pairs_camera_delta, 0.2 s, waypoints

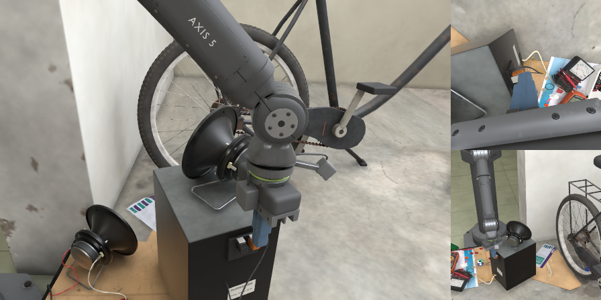R 58 147 542, -6 88 46, 42 44 -79, 0. Camera 824, 5 -88 -47

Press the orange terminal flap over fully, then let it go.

position x=+0 y=+7 z=+3 rotation rx=+0.0 ry=+0.0 rz=-0.1
